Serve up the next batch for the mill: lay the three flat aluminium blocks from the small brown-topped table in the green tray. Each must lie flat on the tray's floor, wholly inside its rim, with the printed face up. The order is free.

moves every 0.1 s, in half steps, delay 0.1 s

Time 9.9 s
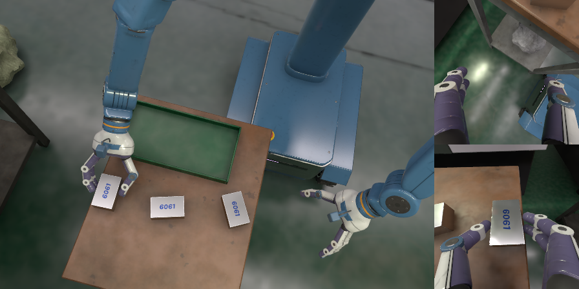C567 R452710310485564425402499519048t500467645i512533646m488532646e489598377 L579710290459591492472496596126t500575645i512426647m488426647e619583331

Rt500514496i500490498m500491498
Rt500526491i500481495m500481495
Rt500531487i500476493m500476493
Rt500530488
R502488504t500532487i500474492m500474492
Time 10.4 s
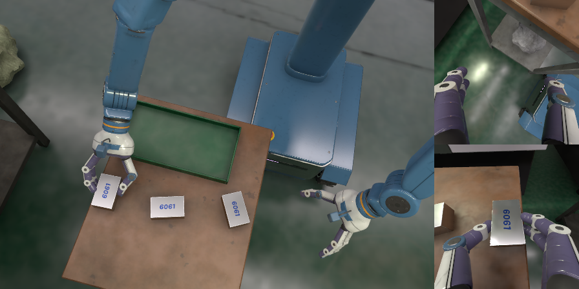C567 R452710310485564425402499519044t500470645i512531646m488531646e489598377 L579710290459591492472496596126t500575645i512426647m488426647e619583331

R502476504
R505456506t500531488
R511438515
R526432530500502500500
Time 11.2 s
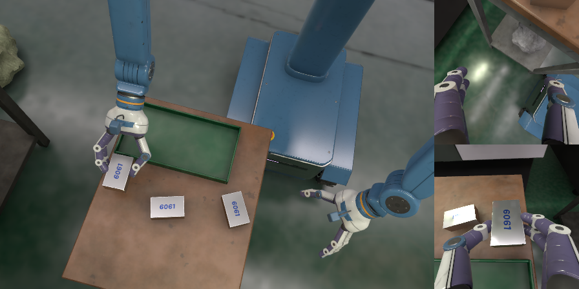C567 R462695319483564425402499521044t500470645i512531646m488531646e482580385 L579710290459591492472496596126t500575645i512426647m488426647e619583331

R578496577498502501500
R576498578500504500500
R575498576
R570500569500502500500
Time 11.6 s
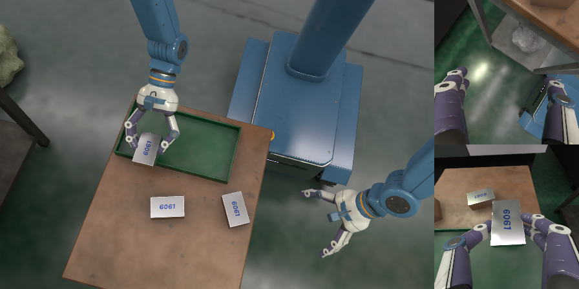C567 R478695334481564426403499524044t500470645i512531646m488531646e478578392 L579710290459591492472496596126t500575645i512426647m488426647e619583331

R560506561
R545512548
R529514531
R516510517
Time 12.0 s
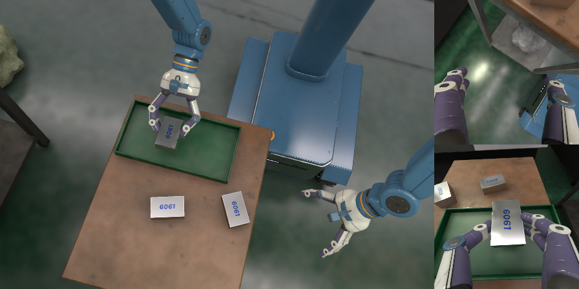C567 R489697344480564425403499524044t500470645i512531646m488531646e478582392 L579710290459591492472496596126t500575645i512426647m488426647e619583331

R506504508
hold
R500496504
hold
R500504504500502500500
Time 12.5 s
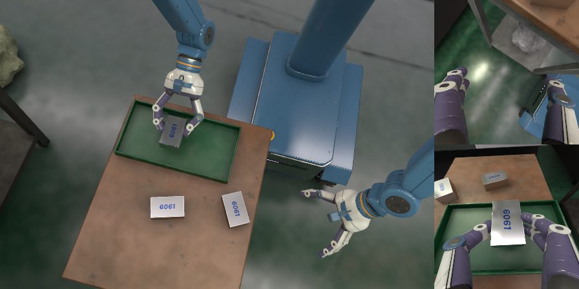C567 R491699346481564425403499524044t500470645i512531646m488531646e480584389 L579710290459591492472496596126t500575645i512426647m488426647e619583331

R500520504
R501534502498502501500
R501542502
R502538504
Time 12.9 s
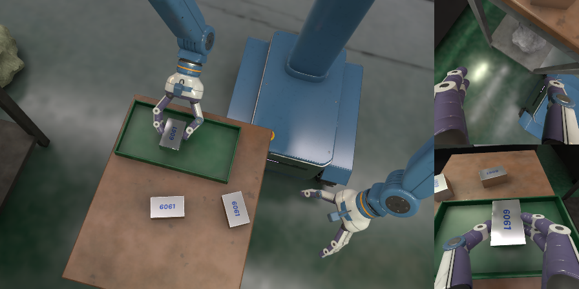C567 R491704345480563425403499526044t500470645i512531646m488531646e483588383 L579710290459591492472496596126t500575645i512426647m488426647e619583331

R502524504
R502510504
R500502504
R500502504502500499500
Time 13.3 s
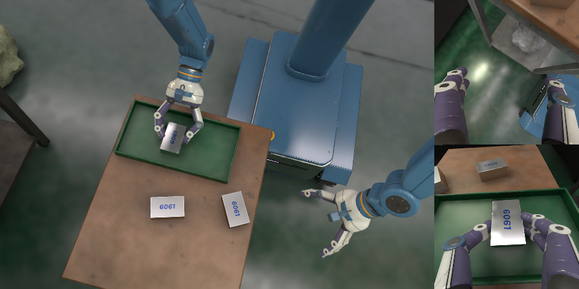C567 R491709345479563425403499526044t500470645i512531646m488531646e488594378 L579709290459591492472496596126t500575645i512426647m488426647e619583331

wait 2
Rt500516496i500486497m500486497
R500500504t500501500i500499500m500499500
R500498504t500498500i500502500m500502500
R500494504t500496500i500504500m500504500
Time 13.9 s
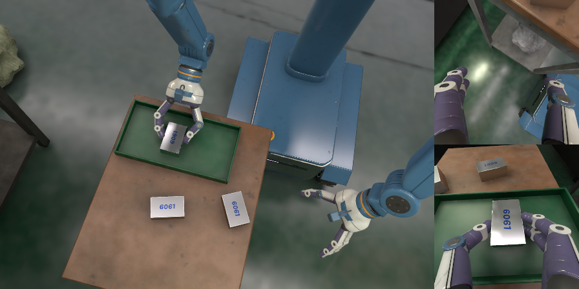C567 R491709345479563425403499526046t500469645i512532647m488532646e488594378 L579710290459591492472496596126t500575645i512426647m488426647e619583331

R502482504t500491500i500508500m500508500
R501466502t500490500i500508500m500508500
R505448496t500493500i500505500m500505500
R515434485500496500500
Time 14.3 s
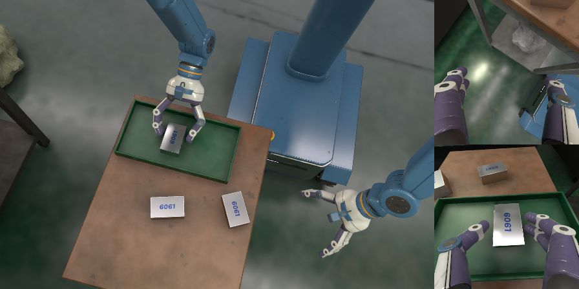C567 R491704345479564426403499526063t500460645i512540647m488539647e485590380 L579710290459591492472496596126t500575645i512426647m488426647e619583331

R534438463500488500500
R553454441502478499500
R564476428502472499500
R570488421502468499500
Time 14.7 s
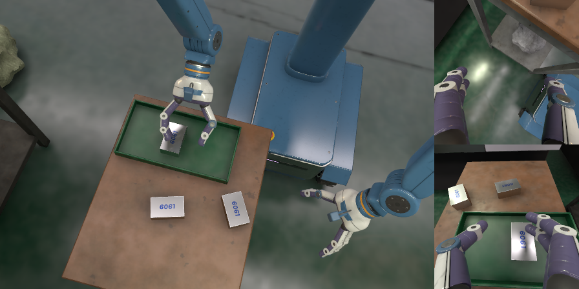C567 R497695338485564425402499519065t500458645i512540647m488540646e485579382 L579709290459591492472496596126t500575645i512426647m488426647e619583331

R572498420502468499500
R568500422502468499500
R569502423502468499500
R567502424502470499500
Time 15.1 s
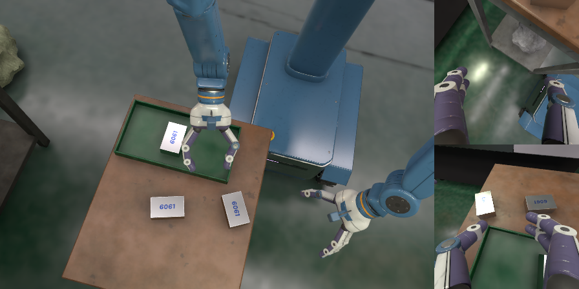C567 R514694319504566425400499494065t500458645i512540647m488540646e500575366 L579710290459591492472496596126t500575645i512426647m488426647e619583331

R561502431502474499500
R553500441502480499500
R539500459500488500500
R527500473500494500500
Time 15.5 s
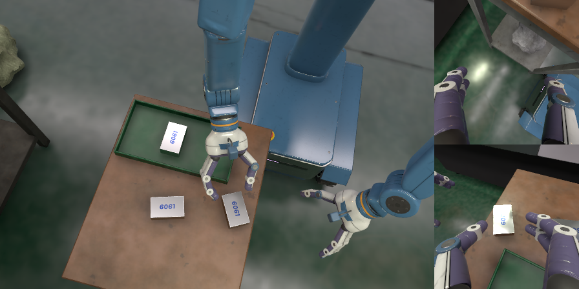C567 R526695305516567428403499477065t500458645i512540647m488540646e515574357 L579710290459591492472496596126t500575645i512426647m488426647e619583331

R513500490
R505498498
hold
hold
R502510499
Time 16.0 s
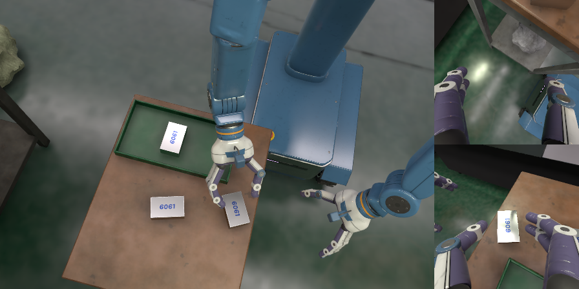C567 R528695302517567428403499476065t500458645i512540647m488540646e519574355 L579710290459591492472496596126t500575645i512426647m488426647e619583331

R504524494
R505542491499498498500
R504548489
R505548491
